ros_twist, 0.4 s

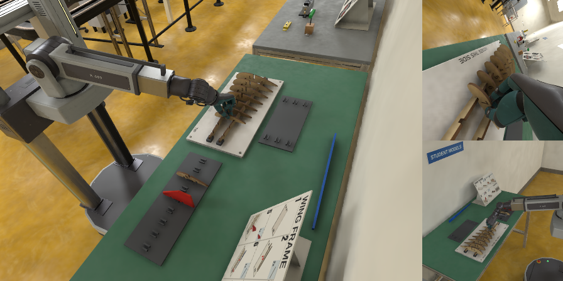R 657 212 36, 36 -3 -93, 0 100 -3, 2, tips 14 39 122, 23 56 121, 6 54 123, -8 29 64, -17 31 56. Base. Camera 1014 -538 794, -36 57 -74, 90 41 -12

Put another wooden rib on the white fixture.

twist: {linear: {x: -0.001, y: -0.001, z: -0.018}, angular: {x: 0.00, y: 0.00, z: 0.00}}
gripper: {position: 0.000}
thumb: {thumb_x: 0.001, thumb_y: -0.003, thumb_z: 0.002}
index: {index_x: 0.000, index_y: 0.000, index_z: 0.000}
middle: {middle_x: 0.000, middle_y: 0.000, middle_z: 0.000}
ring: {ring_x: 0.000, ring_y: 0.000, ring_z: 0.000}
little: {little_x: 0.000, little_y: 0.000, little_z: 0.000}
cmd_vel: {linear: {x: 0.000, y: 0.000}, angular: {z: 0.000}}
